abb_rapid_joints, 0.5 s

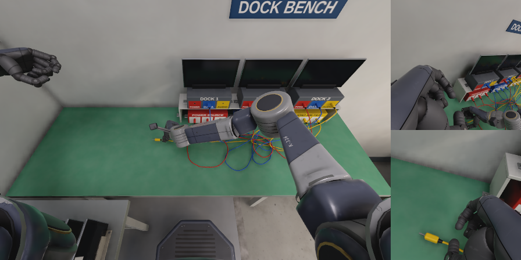R joints -6 74 -121 64 29 -35 130, 541 154 847, 2 47 -88, 100 -4 0, 7, tips 18 31 106, 18 63 108, 7 43 74, -10 40 66, -21 39 60. L joints 67 72 -35 62 107 -103 9, 479 386 1227, -16 -82 -56, -98 19 0, 12, tips 18 -28 107, 17 -66 108, 6 -43 74, -10 -40 66, -21 -39 59. Torso joints 643. Base. Head 0 54. Camera 107 2 1495, 59 0 -81, 0 -100 0
T_ROB_R: MoveAbsJ [-5.9,74.3,-120.9,63.5,28.8,-35.4,130.1], vmax, fine, tool0;
T_ROB_R: g_MoveTo 6.9;
T_ROB_R: Set_thumb [17.8,31.1,106.1];
T_ROB_R: Set_index [18.3,62.8,107.5];
T_ROB_R: Set_middle [6.6,43.3,74.3];
T_ROB_R: Set_ring [-9.6,40.0,66.4];
T_ROB_R: Set_little [-21.2,39.1,59.9];
T_ROB_L: MoveAbsJ [66.8,72.2,-35.0,61.8,107.1,-102.8,8.6], vmax, fine, tool0;
T_ROB_L: g_MoveTo 11.7;
T_ROB_L: Set_thumb [17.7,-27.9,106.8];
T_ROB_L: Set_index [17.4,-65.8,107.8];
T_ROB_L: Set_middle [6.3,-43.5,74.0];
T_ROB_L: Set_ring [-10.2,-39.7,65.8];
T_ROB_L: Set_little [-21.5,-39.1,59.4];
Set_torso [643.5];
Set_base [0.0,0.0,0.0];
Set_head [0.1,54.0];

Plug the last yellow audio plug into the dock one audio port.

T_ROB_R: MoveAbsJ [-13.3,69.8,-120.4,52.5,29.5,-32.3,130.3], vmax, fine, tool0;
T_ROB_R: g_MoveTo 7.1;
T_ROB_R: Set_thumb [17.8,30.9,106.1];
T_ROB_R: Set_index [18.2,63.0,107.6];
T_ROB_R: Set_middle [6.6,43.3,74.4];
T_ROB_R: Set_ring [-9.6,40.0,66.5];
T_ROB_R: Set_little [-20.9,39.1,60.1];
T_ROB_L: MoveAbsJ [66.7,72.4,-35.0,61.7,107.1,-102.9,8.7], vmax, fine, tool0;
T_ROB_L: Set_thumb [17.7,-28.0,107.3];
T_ROB_L: Set_index [17.9,-66.1,107.8];
T_ROB_L: Set_middle [6.3,-43.6,74.3];
T_ROB_L: Set_ring [-10.4,-39.8,66.0];
T_ROB_L: Set_little [-21.0,-39.6,58.5];
Set_torso [642.2];
Set_base [0.3,0.0,0.0];
Set_head [-0.1,53.8];
